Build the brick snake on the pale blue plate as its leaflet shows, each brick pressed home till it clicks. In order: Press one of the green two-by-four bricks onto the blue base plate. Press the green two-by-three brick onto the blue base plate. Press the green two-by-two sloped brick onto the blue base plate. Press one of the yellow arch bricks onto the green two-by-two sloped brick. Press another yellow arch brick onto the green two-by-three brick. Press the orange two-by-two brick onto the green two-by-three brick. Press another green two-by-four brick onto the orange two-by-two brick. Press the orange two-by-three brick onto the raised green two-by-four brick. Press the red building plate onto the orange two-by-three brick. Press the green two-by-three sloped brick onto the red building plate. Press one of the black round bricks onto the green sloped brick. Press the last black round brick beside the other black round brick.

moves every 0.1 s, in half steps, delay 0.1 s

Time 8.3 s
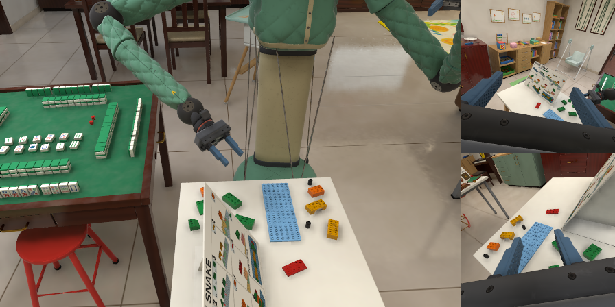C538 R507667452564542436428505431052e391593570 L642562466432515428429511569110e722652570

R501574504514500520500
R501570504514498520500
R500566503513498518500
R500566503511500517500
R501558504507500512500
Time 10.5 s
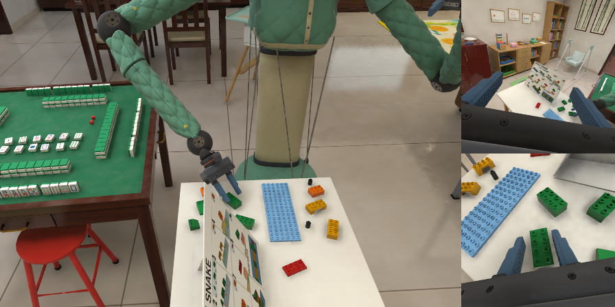C538 R507709452553564444427500431044e403598552 L642562466432515428429511569110e722652570

hold
hold
R500496503500500500460
R500498503500500500460
R501498502500500500490
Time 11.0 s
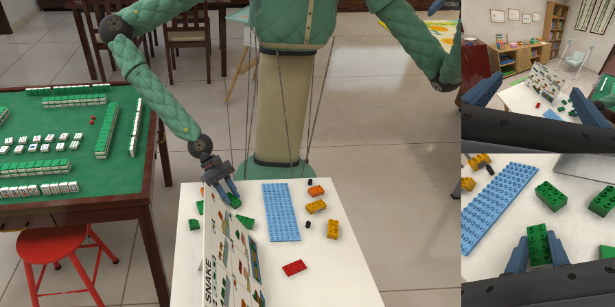C538 R507710452552564444427500432030e404599552 L642562466432515428429511569110e722652570

R500498503500500500490
R501492502500500500490
R504470499500502500500
R512446495500506500500
R534440485500518500500e508500488
R557448471500530500500e526540484
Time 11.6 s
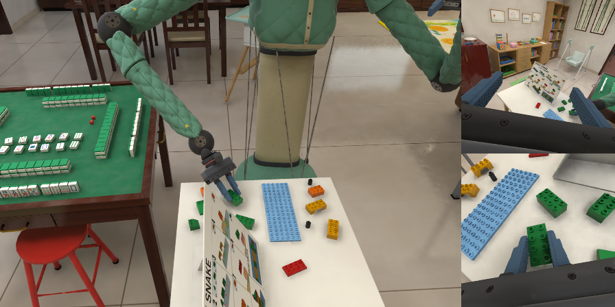C538 R508705451551564443425500433030e403596552 L642562466432515428429511569110e722652570

R568466466500536500500e541560474
R571478464498538501500
R571488464497538500500
R571490464499538498500
R570494465500538500500
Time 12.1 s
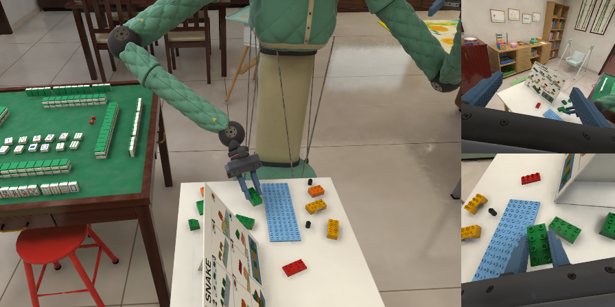C538 R525697442531565430409500460030e413609546 L643562465432515428429511569110e722652570

R568500466498538501500
R567512471498538501500
R559524474498534501500
R536538483498520501500
R515546493499510498500
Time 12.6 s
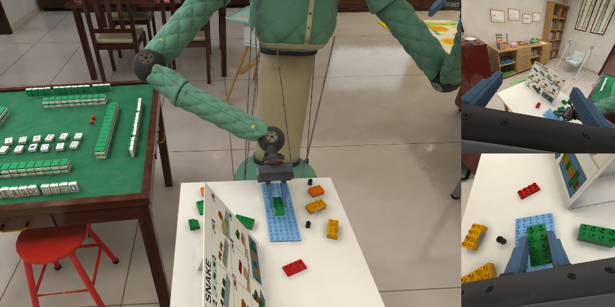C538 R543699433506565424400500492030e435625533 L643562466432515428429511569110e722652570

R500530500
R500506503500500500500
hold
hold
R498498501
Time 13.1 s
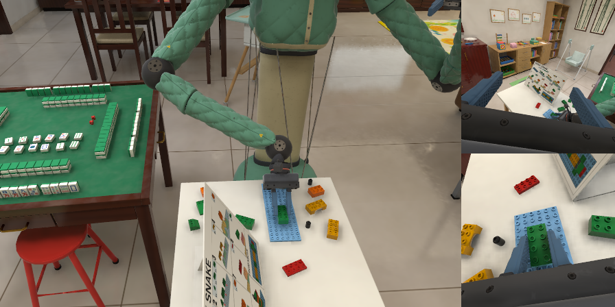C538 R545706432503564424400500497030e440629533 L642562466432515428429511569110e722652570

hold
hold
hold
R497496503
R495498504
R497498503
